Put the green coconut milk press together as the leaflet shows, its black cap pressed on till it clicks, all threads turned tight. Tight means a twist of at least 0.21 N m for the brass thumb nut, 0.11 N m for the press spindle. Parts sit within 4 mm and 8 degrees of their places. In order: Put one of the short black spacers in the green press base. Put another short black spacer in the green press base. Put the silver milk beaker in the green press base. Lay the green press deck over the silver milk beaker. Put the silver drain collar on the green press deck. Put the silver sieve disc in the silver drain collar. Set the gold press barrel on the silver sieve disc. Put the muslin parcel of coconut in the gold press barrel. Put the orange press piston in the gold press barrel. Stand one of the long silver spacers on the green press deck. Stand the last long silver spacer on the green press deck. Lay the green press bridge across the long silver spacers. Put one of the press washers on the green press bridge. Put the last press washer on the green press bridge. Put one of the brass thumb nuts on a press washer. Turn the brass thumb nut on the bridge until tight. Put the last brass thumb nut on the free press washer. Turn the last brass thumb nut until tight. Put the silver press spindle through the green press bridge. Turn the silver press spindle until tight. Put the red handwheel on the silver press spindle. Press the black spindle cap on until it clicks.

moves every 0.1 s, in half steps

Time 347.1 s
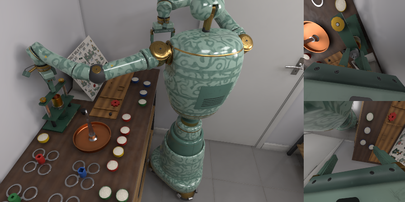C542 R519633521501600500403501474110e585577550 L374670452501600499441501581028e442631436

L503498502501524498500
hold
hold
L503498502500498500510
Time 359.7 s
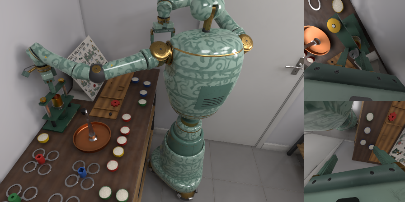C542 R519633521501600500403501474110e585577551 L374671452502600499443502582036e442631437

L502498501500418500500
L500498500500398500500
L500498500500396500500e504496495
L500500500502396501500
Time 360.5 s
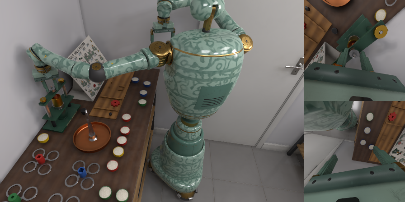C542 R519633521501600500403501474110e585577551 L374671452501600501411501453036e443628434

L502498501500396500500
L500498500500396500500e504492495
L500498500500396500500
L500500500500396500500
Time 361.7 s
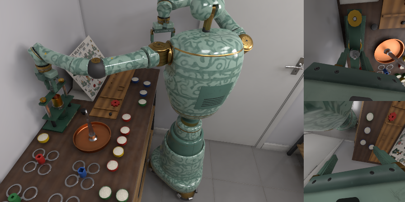C542 R519633521501600500403501474110e585577551 L374671452499600498590500457036e444620433

L503498500502402501500
L501498498500438500500
L501498498500478500500
hold
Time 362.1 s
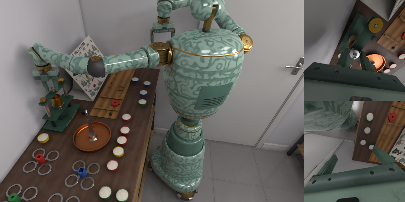C542 R519633521501600500403501474110e585577551 L374671452500600498599500513036e444619433

hold
L500500500500544500481
L500500500500586500500
L500500500500604500500e501516498
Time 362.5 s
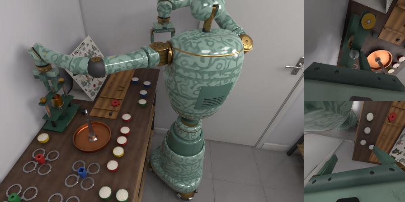C542 R519633521501600500403501474110e585577551 L374671452500600498600500492028e444620433

L499498502500604500500
L499498502500604500500
L499498502502606501500e501512498
L499498502502606501500
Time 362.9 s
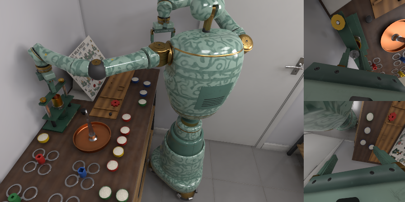C542 R519633521501600500403501474110e585577551 L374671452499600500558500419028e444623432

L499498502502604501500e499516502
L499498502502604501500
L499498502502604501500
L499498502502606501500
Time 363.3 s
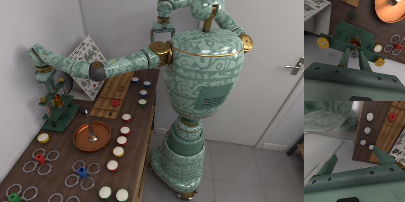C542 R519633521501600500403501474110e585577551 L374671452500600501486501401028e444625433

L499498502502606501500e497514510
L499498502502606501500
L499498502502606501500
L500498503502606501500
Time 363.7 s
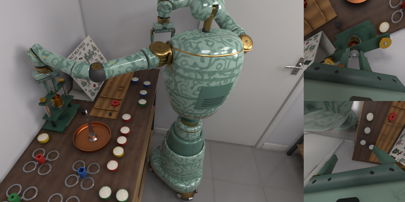C542 R519633521501600500403501474110e585577551 L374671452501600501420502440028e443627434

L500498503502604501500e495510509
L500498503502604501500
L500498503502604501500
L502498501502606501500
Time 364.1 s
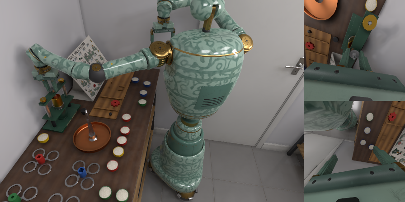C542 R519633521501600500403501474110e585577551 L374671452502600501401502512028e442629436

L502498501502606501500e495512509
L502498501500604500500
L502498501502596501500
L502498501503562500500
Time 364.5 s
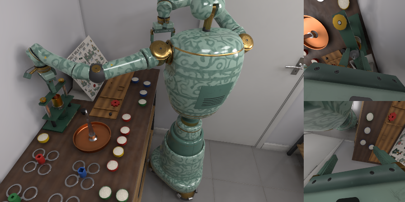C542 R519633521501600500403501474110e585577551 L374671452503600500430502571028e442630437

L502498501500524500500
hold
hold
L502498501500500500510
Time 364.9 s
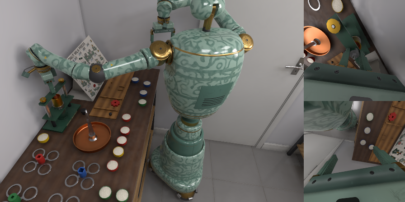C542 R519633521501600500403501474110e585577551 L374671452503600499445502583028e442630437

L502498501500500500508
L502498501500492500500
L501500498500452500500
L500500500500412500500e501496496
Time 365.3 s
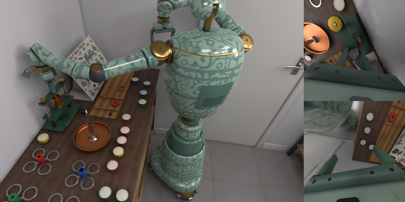C542 R519633521501600500403501474110e585577551 L374671452503600500434502575036e442630437

L500498500500392500500
L500498500500388500500e504500495
L502498501500386500500
L501500498500386500500
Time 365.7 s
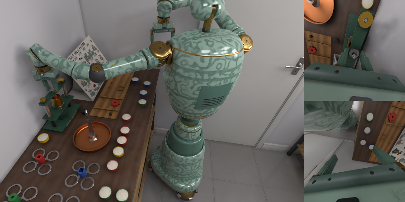C542 R519633521501600500403501474110e585577551 L374671452502600501401502514036e443629436

L501498498500388500500
L500498500500388500500e503492492
L500500500500388500500
L500500500500386500500
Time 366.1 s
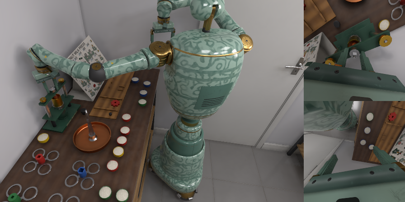C542 R519633521501600500403501474110e585577551 L374671452500600501423501436036e443627434

L500498500502386501500e502494494
L500498500502388501500
L501500498500388500500
L501500498500386500500e500490497
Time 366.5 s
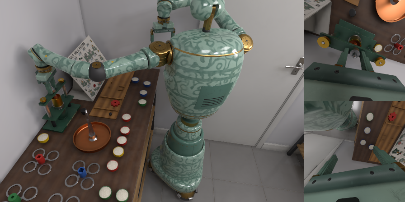C542 R519633521501600500403501474110e585577551 L374671452498600501496501400036e444625432

L500498500500386500500
L500498500500388500500
L501498498500388500500
L503498500502396501500e498494499
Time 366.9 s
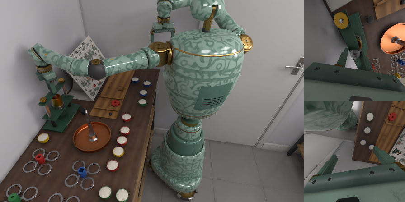C542 R519633521501600500403501474110e585577551 L374671452499600498578500438036e444622432

L503500500502434501500
L500500500500474500500
hold
hold
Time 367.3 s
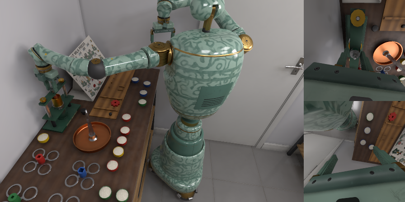C542 R519633521501600500403501474110e585577551 L374671452499600498593500464036e444622433

L503498500500546500481
L503498500500590500500
L500498500502606501500
Re502500501 L499498502502608501500e499516502
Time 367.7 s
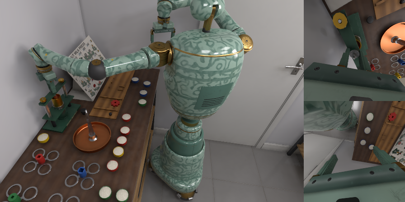C542 R519633521501600500403501474110e585577551 L374671452498600499570500429028e444623432

L499498502500608500500
L499498502502608501500
L499498502502608501500e498512503
Re501494496 L499498502500608500500
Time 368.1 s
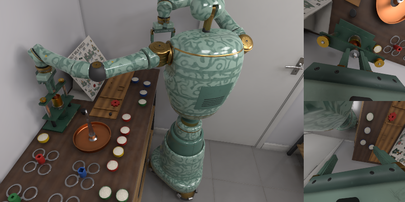C542 R519633521501600500403501474110e585577551 L374671452499600501489501401028e444625433

L500498503502608501500e497512508
L500498503502608501500
L500498503502608501500
L502498501500608500500e497512510
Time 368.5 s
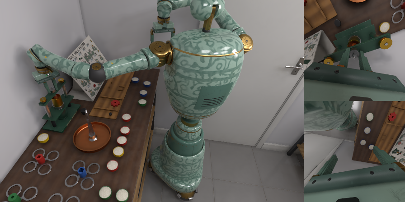C542 R519633521501600500403501474110e585576550 L374671452500600502428502431028e443627434

L502498501500608500500
L502498501503610500500
L502498501503610500500
L502498501500602500500e493508512
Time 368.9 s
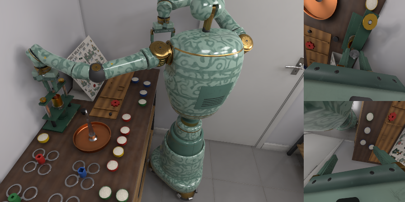C542 R519633521501600500403501474110e585576550 L374671452502600502400502503029e442629436

L501498498500566500500
L500498497500526500500
hold
hold
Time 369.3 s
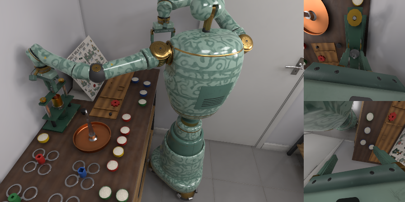C542 R519633521501600500403501474110e585576550 L374671452503600502409502541028e442630437

L500500497500500500512
hold
hold
L500498500
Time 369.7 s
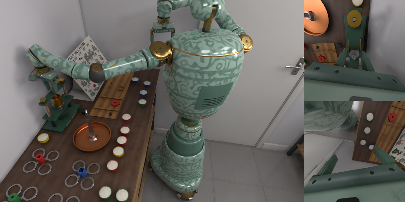C542 R519633521501600500403501474110e585576550 L374672452503600502409502541040e442630437

L502490501
L502476501
L508458503497500500500
L518444506496498502500
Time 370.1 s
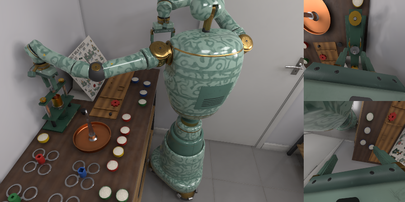C542 R519633521501600500403501474110e585576550 L375665453503600501409502541040e442628437

L537454514495496504505
L560478524492496504500
L576510529489494504504
L584536532488492503500
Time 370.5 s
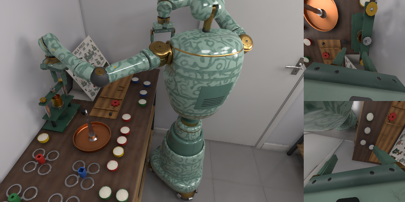C542 R519633521501600500403501474110e585576550 L388663458499600494407501537049e447629428

L587556534489492501504
L589564536489492501500
L587566534489492501504e526510472
L586566533489492501500e516508482
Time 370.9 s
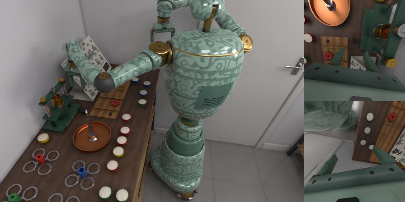C542 R519633521501600500403501474110e585576550 L406676465496599484405502532057e454630419

Re499504502 L584568535489492501504e510506490
L586568533489492501500e503504500
L587564534489494501504e493496510
L587564534489494501500e484490518
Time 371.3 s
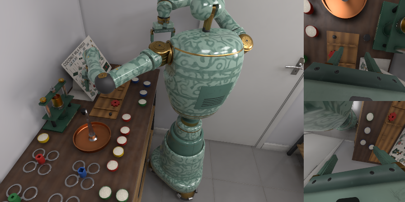C542 R519633521501600500403501474110e585576550 L421688471495597476404502527065e454631419

L586566533489492501504e475492529
Re500504500 L584564535489492501500e467494543
Re499500502 L583562534489492501504e460492555
L577556531489494501500e453482570
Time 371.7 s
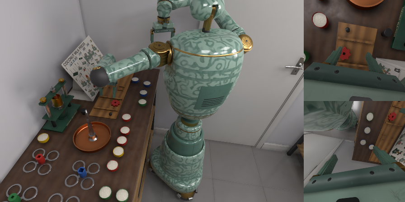C542 R519633521501600500403501474110e585577550 L439702478495594467402502521073e447629427

L563546523492496501500e457478573
L545532517494496501500e468480558
L527518511e483490538
L512508504
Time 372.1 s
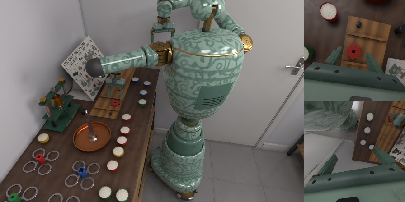C542 R519633521501600500403501474110e585577551 L449710482494592462402502519073e440625440

hold
hold
L500498500498500499500
hold
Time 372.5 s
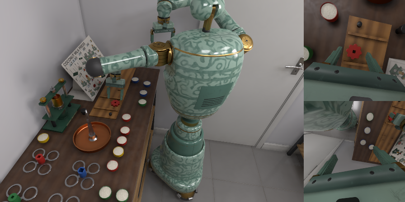C542 R519633521501600500403501474110e585577551 L450710482495592462402502519073e440625441

L500498500500500500500
L500502500
L498510499499500502500
L498522496498502503500
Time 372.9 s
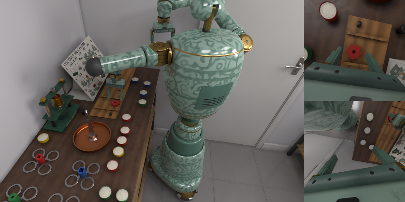C542 R519633521501600500403501474110e585577551 L449711482494592461402502519073e440625441

L498532496496502505500
L497536498
L498532499
L500522497500500500500
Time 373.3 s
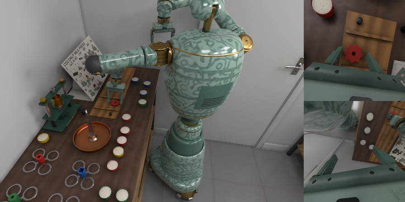C542 R519633521501600500403501474110e585577551 L449719481492591459402500519073e438625447

L501512498
hold
L502502501
L502500501500500500460
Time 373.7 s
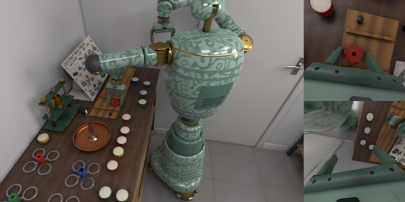C542 R519633521501600500403501474110e585577551 L449720481492591459402500519072e437625448

L500498500500500500460
L500498500500500500460
L500500500500500500490
L501500498500500500490
L501498498500500500490
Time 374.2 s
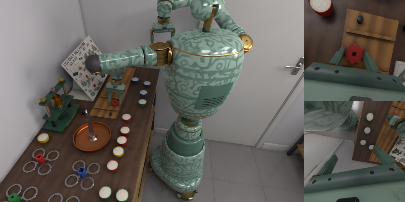C542 R519633521501600500403501474110e585577551 L449720481492591459402501519059e437625449

hold
hold
hold
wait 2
L496490499
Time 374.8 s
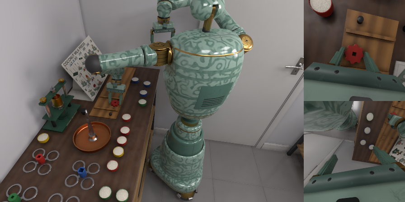C542 R519633521501600500403501474110e585577551 L449720481493591459402501519059e437625448

L490478497
Re498500499 L477464490e510486467
L462452483
L446438478
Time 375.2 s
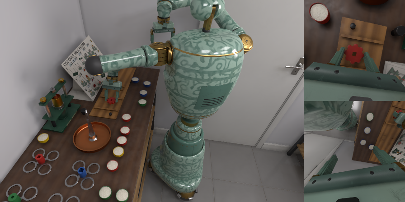C542 R519633521501600500403501474110e585577551 L442711479493591460402501519059e440623441

L433430476
L425428473
L421428472e524494456
L419426471e520500467
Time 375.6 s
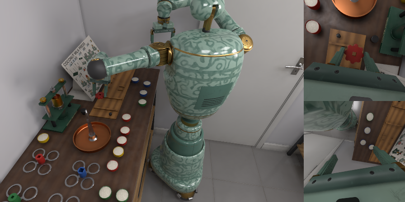C542 R519633521501600500403501474110e585577551 L426696473493591460402501519059e445620430

L418426469
L419426468
L420426469
L419428471e500498500
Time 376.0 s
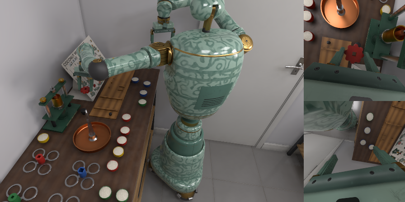C542 R519633521501600500403501474110e585577551 L409680467493591460402501519059e448619426

L419428471e495502506
L421428472e491496515
L424430471e484496523
L433438476
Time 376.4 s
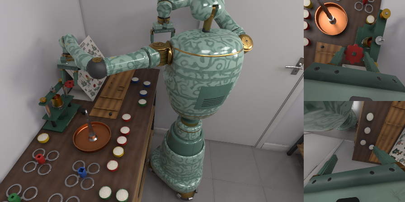C542 R519633521501600500403501474110e585577551 L393665461493591460402501519059e446619429

L443448482
L459464484
L475476490
L488488496
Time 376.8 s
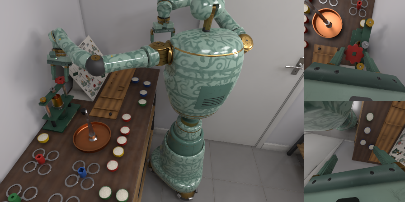C542 R519633521501600500403501474110e585577551 L385659458493591460402501520059e443618433

L496494499
L500498500
hold
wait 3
L495500496
